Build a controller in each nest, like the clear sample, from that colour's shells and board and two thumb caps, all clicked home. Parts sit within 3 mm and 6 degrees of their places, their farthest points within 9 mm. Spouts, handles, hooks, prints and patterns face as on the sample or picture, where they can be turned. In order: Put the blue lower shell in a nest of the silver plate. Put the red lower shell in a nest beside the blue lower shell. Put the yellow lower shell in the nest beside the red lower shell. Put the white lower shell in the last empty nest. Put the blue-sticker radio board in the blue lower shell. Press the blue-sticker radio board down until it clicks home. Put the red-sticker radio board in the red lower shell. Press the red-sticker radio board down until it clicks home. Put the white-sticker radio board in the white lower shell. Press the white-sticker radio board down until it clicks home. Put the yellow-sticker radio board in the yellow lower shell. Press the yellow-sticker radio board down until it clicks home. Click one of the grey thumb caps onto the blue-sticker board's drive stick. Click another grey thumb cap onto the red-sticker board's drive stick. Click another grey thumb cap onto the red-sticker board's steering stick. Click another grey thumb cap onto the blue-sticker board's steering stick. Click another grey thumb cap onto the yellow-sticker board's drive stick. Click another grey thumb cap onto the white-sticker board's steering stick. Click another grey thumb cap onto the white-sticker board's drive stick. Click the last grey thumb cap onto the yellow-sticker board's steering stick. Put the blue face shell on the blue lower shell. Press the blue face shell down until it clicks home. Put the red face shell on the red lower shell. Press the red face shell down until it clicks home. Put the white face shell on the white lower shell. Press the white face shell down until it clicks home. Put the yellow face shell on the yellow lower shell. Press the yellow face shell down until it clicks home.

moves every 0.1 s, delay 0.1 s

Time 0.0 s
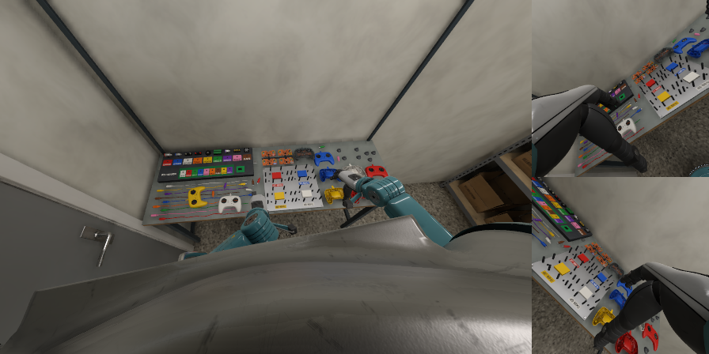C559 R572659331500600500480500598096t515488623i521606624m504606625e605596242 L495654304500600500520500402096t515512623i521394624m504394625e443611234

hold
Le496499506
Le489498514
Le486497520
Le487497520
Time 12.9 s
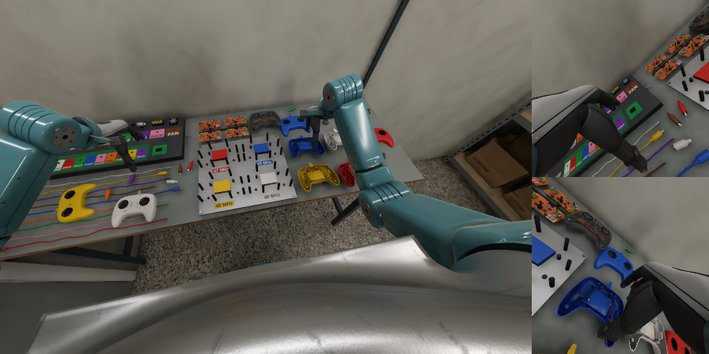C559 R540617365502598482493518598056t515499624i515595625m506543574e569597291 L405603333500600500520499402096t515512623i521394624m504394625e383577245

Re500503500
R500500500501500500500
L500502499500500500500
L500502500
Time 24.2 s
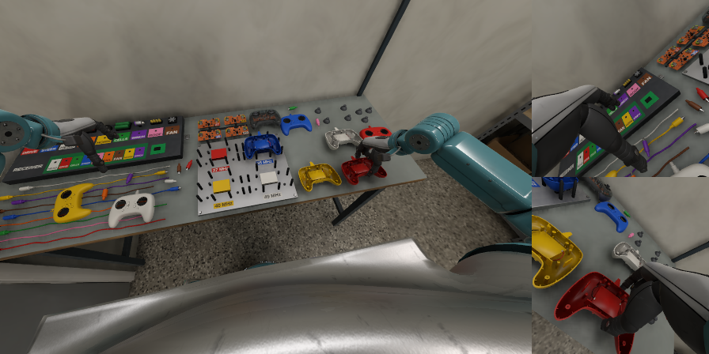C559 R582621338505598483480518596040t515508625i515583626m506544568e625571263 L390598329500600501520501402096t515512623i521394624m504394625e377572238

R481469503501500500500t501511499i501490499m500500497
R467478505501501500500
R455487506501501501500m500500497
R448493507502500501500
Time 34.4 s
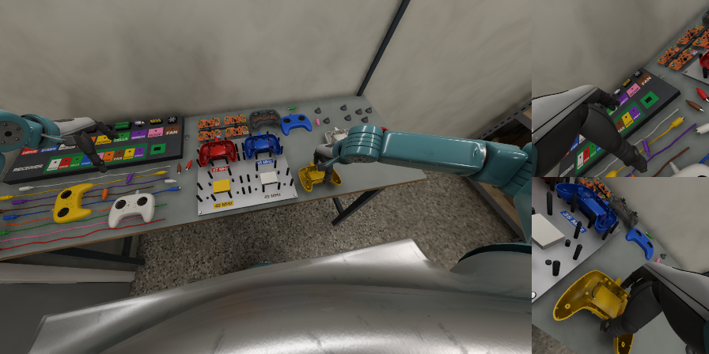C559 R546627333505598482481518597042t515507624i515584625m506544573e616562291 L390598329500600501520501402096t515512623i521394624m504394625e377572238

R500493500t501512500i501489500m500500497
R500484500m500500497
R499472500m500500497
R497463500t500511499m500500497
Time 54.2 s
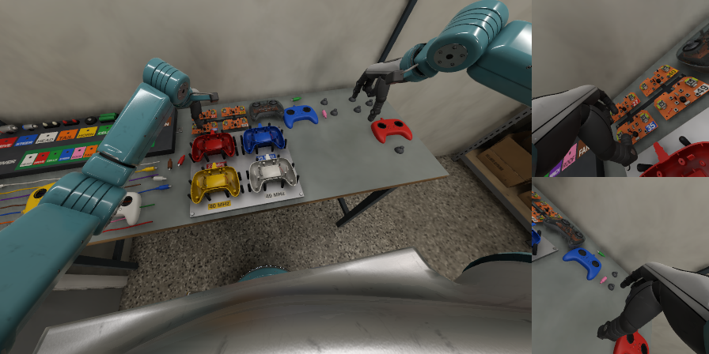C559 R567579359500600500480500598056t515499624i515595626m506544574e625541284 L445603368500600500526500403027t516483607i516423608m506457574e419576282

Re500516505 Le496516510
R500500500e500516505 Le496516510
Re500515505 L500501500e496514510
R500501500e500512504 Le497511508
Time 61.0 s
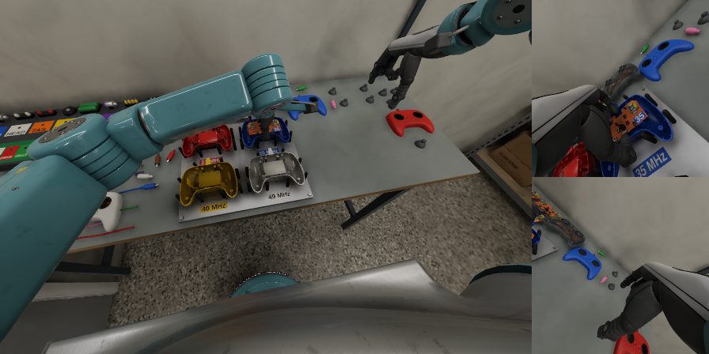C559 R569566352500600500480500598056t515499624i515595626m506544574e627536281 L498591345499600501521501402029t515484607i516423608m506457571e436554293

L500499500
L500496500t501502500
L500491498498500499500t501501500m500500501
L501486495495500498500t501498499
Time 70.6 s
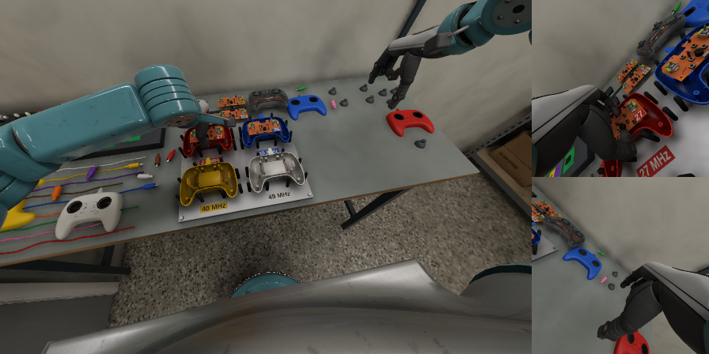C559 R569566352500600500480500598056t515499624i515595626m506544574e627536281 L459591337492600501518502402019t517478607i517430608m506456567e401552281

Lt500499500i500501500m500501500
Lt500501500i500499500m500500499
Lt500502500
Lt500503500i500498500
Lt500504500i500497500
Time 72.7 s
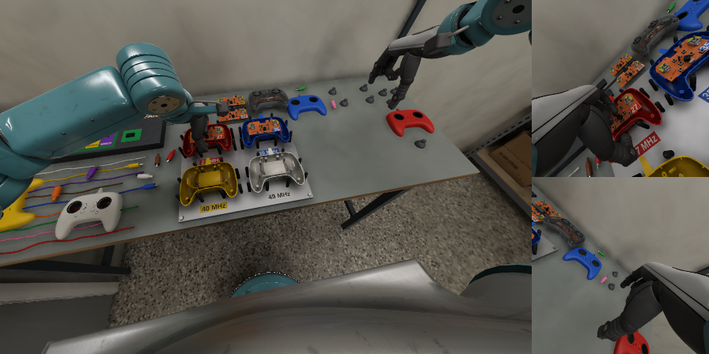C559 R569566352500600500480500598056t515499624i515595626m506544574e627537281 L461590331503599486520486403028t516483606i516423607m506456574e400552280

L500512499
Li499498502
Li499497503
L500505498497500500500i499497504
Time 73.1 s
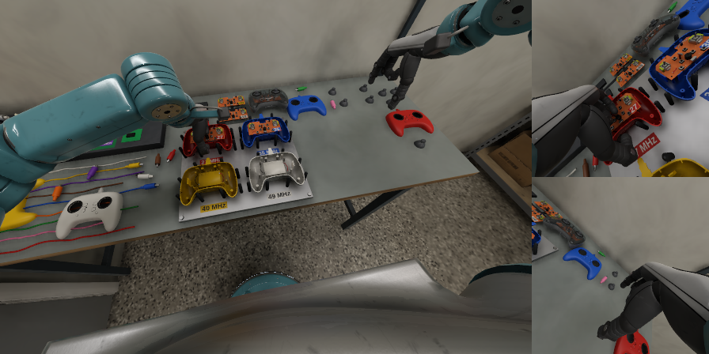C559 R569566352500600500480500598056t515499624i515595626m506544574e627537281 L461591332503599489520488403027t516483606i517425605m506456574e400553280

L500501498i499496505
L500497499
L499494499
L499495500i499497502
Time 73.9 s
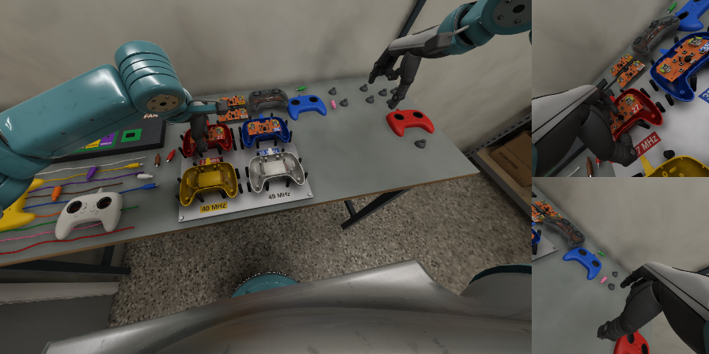C559 R569566352500600500480500598056t515499624i515595626m506544574e627536281 L461589331503599486520486403028t516483606i516422608m506456574e400552280

L500492500
L501485501
L502478505501500500500
L504475511
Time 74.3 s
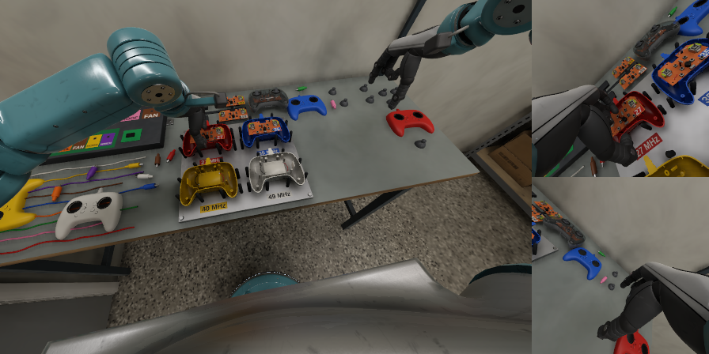C559 R569566352500600500480500598056t515499624i515595626m506544574e627536281 L461583332503599487521486403028t516483606i516423608m506456574e401549281

L509479523502499501500e515484512
L513486535504498501500e523486515
L516493543505498501500e527491515
L517499546505498501500e531494515
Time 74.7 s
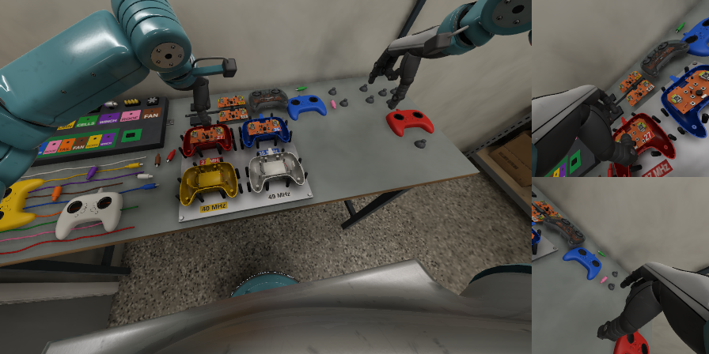C559 R569566352500600500480500598056t515499624i515595626m506544574e627537281 L465577343502599490522490403028t516483606i516423608m506456574e407544285

L517504546506499501500
L516509544506499501500
L512518535505498501500
L509526524504499501500
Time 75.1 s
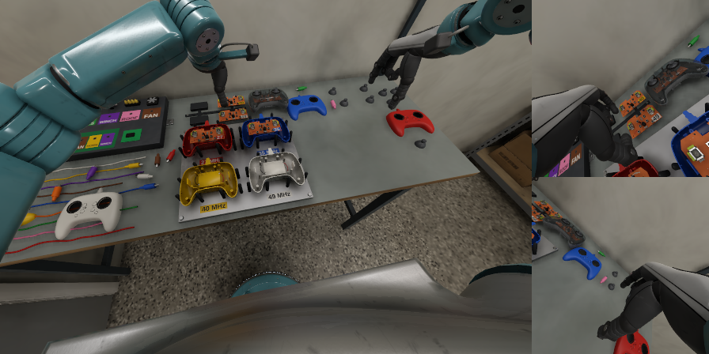C559 R569566352500600500480500598056t515499624i515595626m506544574e627536281 L472580363500600497525497403028t516483606i516423608m506456574e424543292

L505526512
L501521504502500500500
L500511501
L500505500
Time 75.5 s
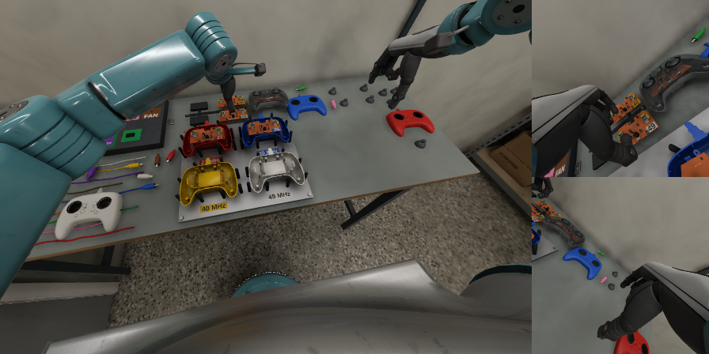C559 R569566352500600500480500598056t515499624i515595626m506544574e627536281 L473588367500600500525500403028t516483606i516423608m506456574e426547292

R500500500
hold
L499501500
L499506500500502500500
L499513500501503500500
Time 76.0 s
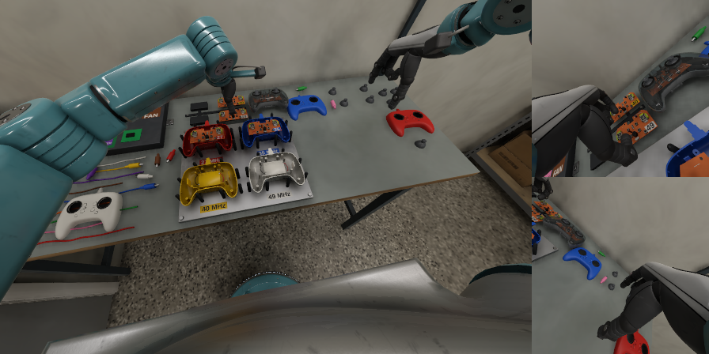C559 R569566352500600500480500598056t515499624i515595626m506544574e627536281 L473589367500600500525500403028t516483606i516423608m506456574e426548292

L498520500501503500500
L499524500500502500500
L500521500e499507498
L500514500
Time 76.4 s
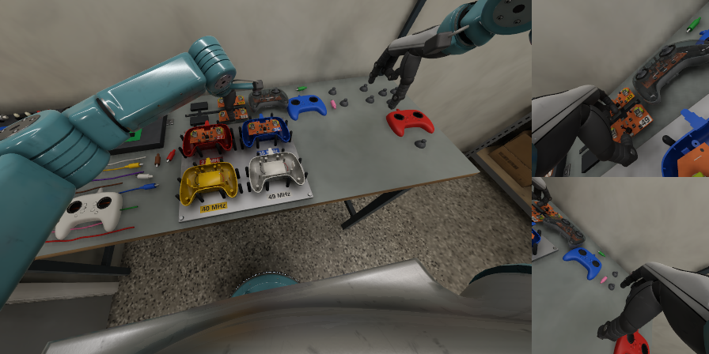C559 R569566352500600500480500598056t515499624i515595626m506544574e627536281 L472596367500600501522501402028t516483606i516423608m506456574e425552291

L500506500
L500502500
hold
hold
Lt500495500i500505500
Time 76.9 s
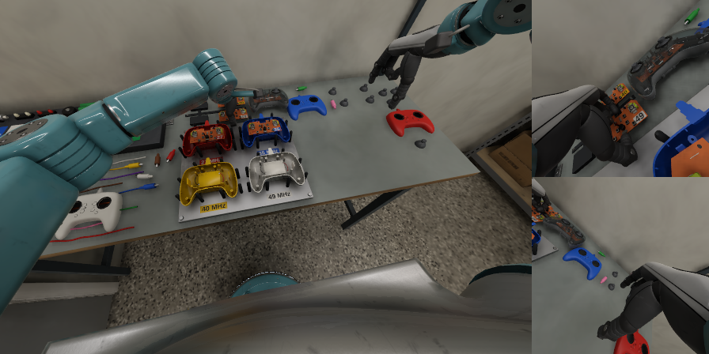C559 R569565352500600500480500598056t515499624i515595626m506544574e627536281 L473600367500600500521500402028t516483606i516423608m506456574e425553291

Lt501495500
Li501505500
Li501505500
Lt500499500i500505500
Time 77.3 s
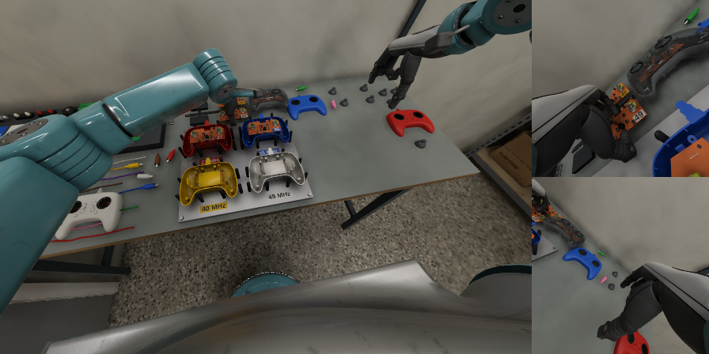C559 R569566352500600500480500598056t515499624i515595626m506544574e627536281 L473600367500600500521500402021t517478606i517428608m506456574e425553291

Lt500503500i500501500
Lt499500500i500502499
Lt500498499i501503498m500500497
L500497500t500497499i501505498
L500490500t501496499i501506498m500500497
L500478499t501496499i501507498m500500497
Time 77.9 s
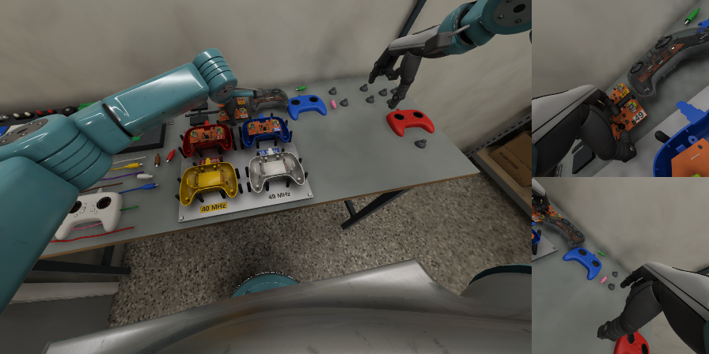C559 R569566352500600500480500598056t515499624i515595626m506544574e627536281 L472600367500600500521500402019t516478606i517430608m506456571e425553291

L500466499t500497499i500504499m500500497
L503463494m500500497
L508467486
L515476474e496488500
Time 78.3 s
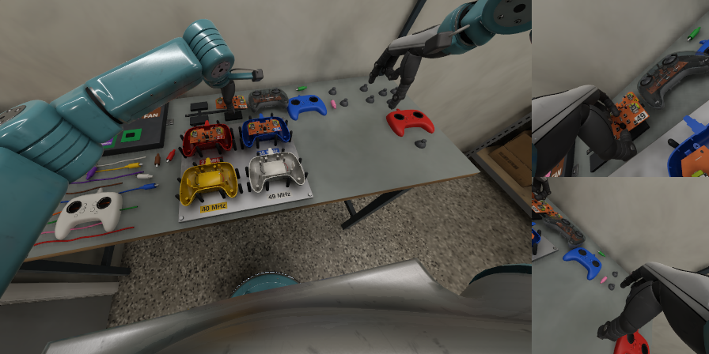C559 R569566352500600500480500598056t515499624i515595626m506544574e627536281 L473586365500600501521501402019t517477607i517431608m506456568e424546292

L521485463
L525493456
L527498453
L528500453e507501502
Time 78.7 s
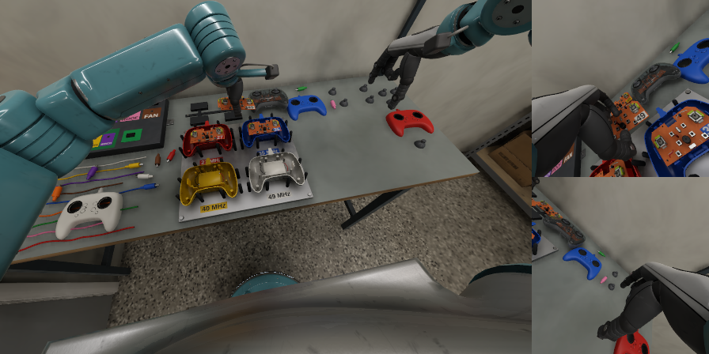C559 R569566352500600500480500598056t515499624i515595626m506544574e627537281 L483580349500600501521501402019t517477607i517431608m506456567e423546292

L528500453e509489504
L527501452e511478505
L527501452e516471505
L526504454e520470504
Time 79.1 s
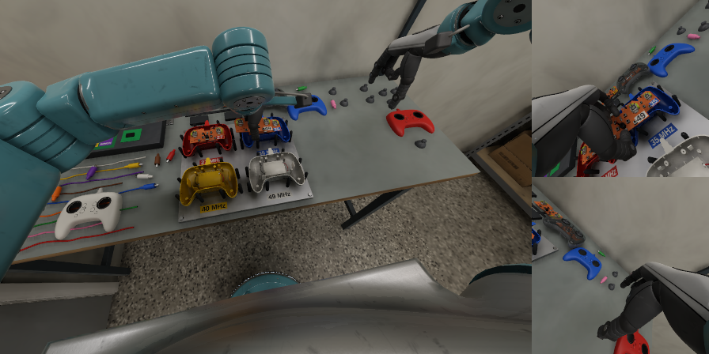C559 R569565352500600500480500598056t515499624i515595626m506544574e627536281 L494580329500600501521501402019t517477607i517431608m506456567e428538294

L525508458e523473503
L519513467e520486502
L511516481e513501501
L504514492e505507501
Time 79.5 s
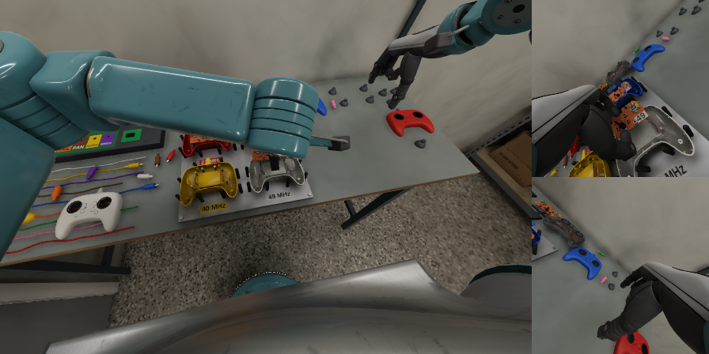C559 R569566352500600500480500598056t515499624i515595626m506544574e627536281 L504584313500600501521501402019t517477607i517431608m506456567e437532295

L501507498499501499500
hold
L500499501499500500500
hold
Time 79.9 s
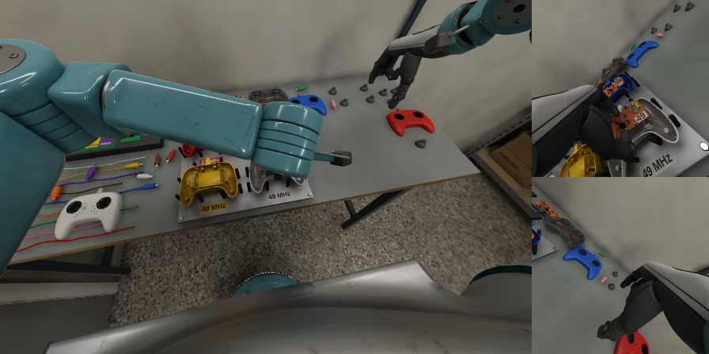C559 R569566352500600500480500598056t515499624i515595626m506544574e627536281 L504587312500600500521500402019t517477607i517431608m506456567e437533295

L501500500500500500500
L500501500501500499500
L500503499502500496500
L500504499503501493500
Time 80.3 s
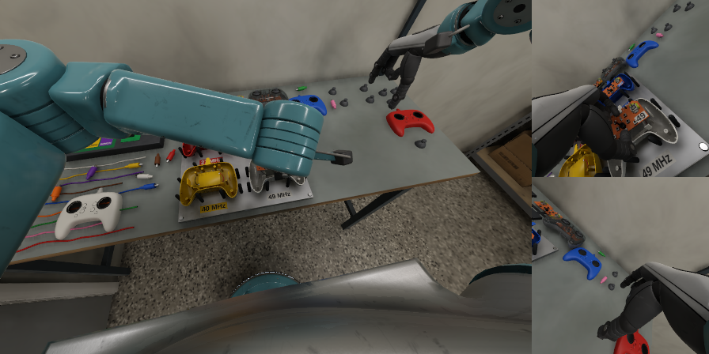C559 R569566352500600500480500598056t515499624i515595626m506544574e627536281 L504587312501600501521500402019t517477607i517431608m506456567e436534295

L500506499503501491500
L500507499503501492500
L500509500
L500508500
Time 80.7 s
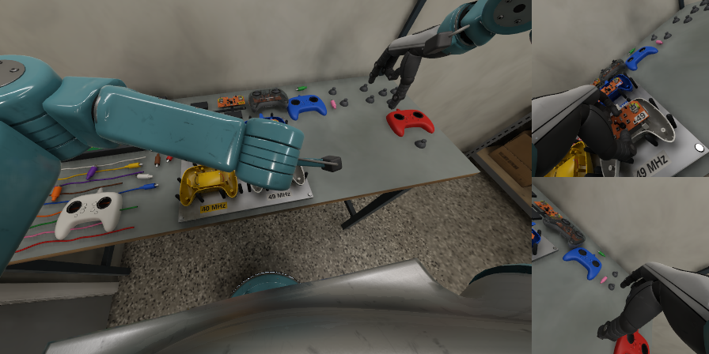C559 R569566352500600500480500598056t515499624i515595626m506544574e627536281 L505589312512599505520502402019t517477607i517431608m506456567e432537294

hold
hold
Lt499499499i501504499
Lt499500500i500501500
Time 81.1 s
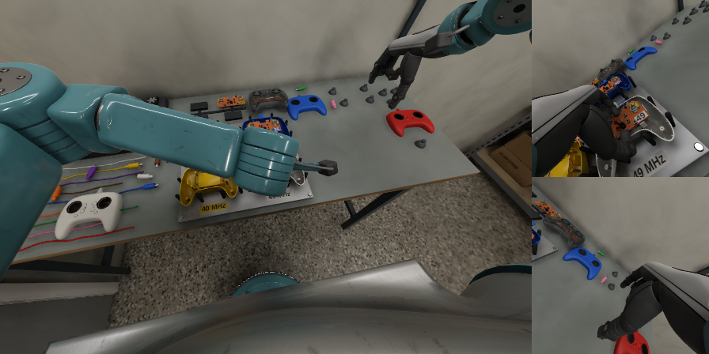C559 R569566352500600500480500598056t515499624i515595626m506544574e627536281 L505591312513599505520502402018t517477606i517430608m506456567e431538294

Lt500501500i500499500
Lt500502500
Lt500503500i500498500
Lt500503500i500497500
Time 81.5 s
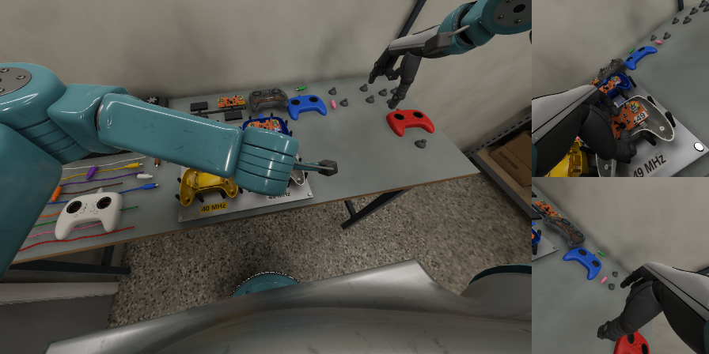C559 R569566352500600500480500598056t515499624i515595626m506544574e627536281 L505591312513599505520502402020t517478606i517430608m506456567e431538294

Lt499506501i499494500m500500501
Lm500500504
Lt498505501m500500505
Lm500500505
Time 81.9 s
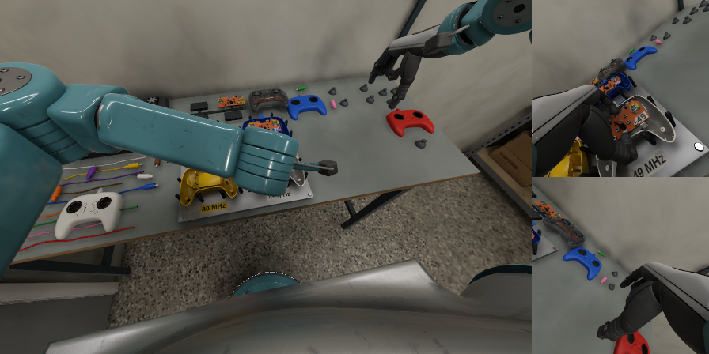C559 R569566352500600500480500598056t515499624i515595626m506544574e627536281 L505591312513599505520502402028t516483607i516424608m506457570e431538294

Lt499503500
L500498500m500500502
L500493499499500500500
L501488497496500502500
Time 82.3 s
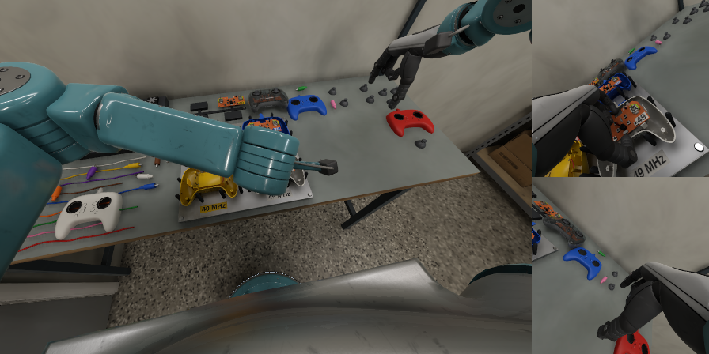C559 R569566352500600500480500598056t515499624i515595626m506544574e627536281 L505590312513599505520502402030t515485607i516423608m506457574e431537294

L502486494491500505500t500498499
L503493490488500507500t501498499e512490501
L503501487489500506500
L502507491492500504500
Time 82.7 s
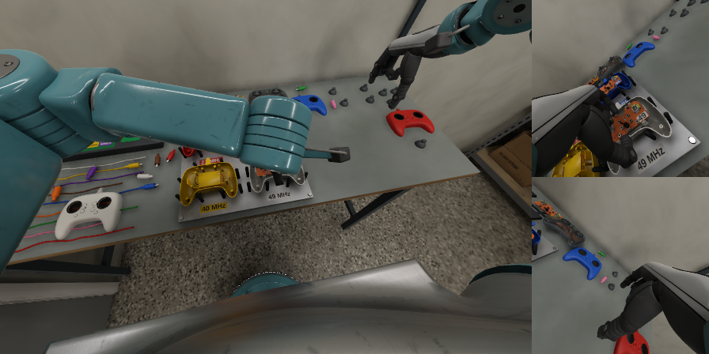C559 R569566352500600500480500598056t515499624i515595626m506544574e627536281 L505587308506599491520490403028t516484607i516423608m506457574e435534295

L501510497496500502500
L500510500
L500510500
L500511500
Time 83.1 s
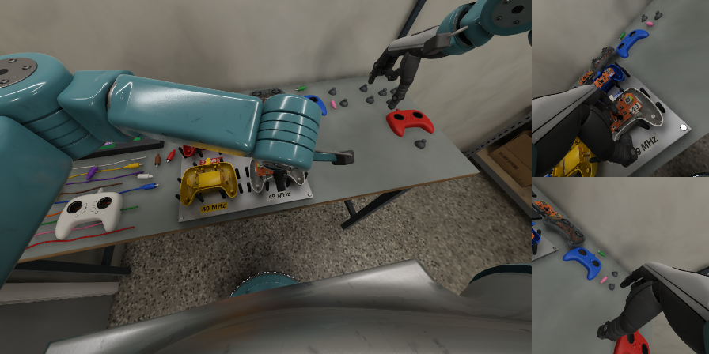C559 R569566352500600500480500598056t515499624i515595626m506544574e627536281 L506590307503599486521486403028t516483607i516424607m506457574e436536295

L500512499i500499501
L500511498
Li499497503
L500505498i499496504
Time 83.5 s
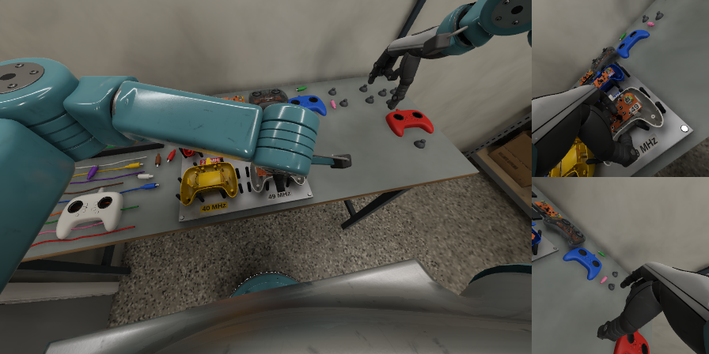C559 R569566352500600500480500598056t515499624i515595626m506544574e627537281 L506591307503599489521488403027t516483607i517425604m506457574e436537295

L500501498i499496505
L500497499i499496505
L500494499
L500495500
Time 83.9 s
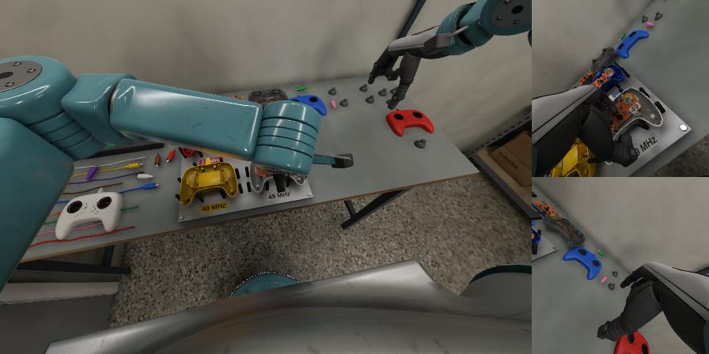C559 R569566352500600500480500598056t515499624i515595626m506544574e627537281 L506590307503599487520487403028t516483607i516423609m506457574e436536295

Li500499500
L500499500i500502498
hold
hold
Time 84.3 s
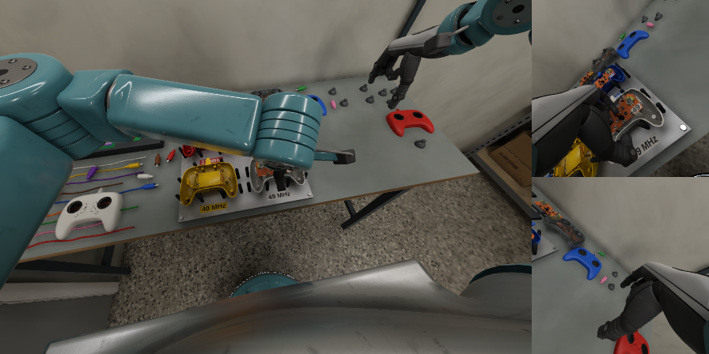C559 R569566352500600500480500598056t515499624i515595626m506544574e627536281 L506589306503599486520486403028t516483607i516423608m506457574e436536295

Rt500499500i500501500
Rt500495500i500505500
Rt500492500i500508499
Rt500491499i500508498
hold
Rt500497499
